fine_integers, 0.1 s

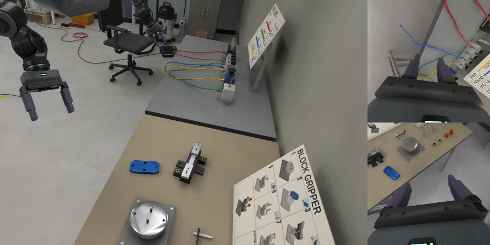R 414 -508 1081, 64 -31 -70, -26 -95 18, 94. L 167 508 941, 57 18 -80, 66 48 58, 44. Base. Camera 980 -875 1556, -30 73 -62, 88 46 13
41422,-50807,108085,26635,-2586,10439,9400,16733,50763,94052,12697,23080,6349,4438,0,0,0

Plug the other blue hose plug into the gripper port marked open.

41425,-50818,108087,26629,-2588,10437,9400,13407,49869,91739,9602,23844,5724,4438,-5,-4,1
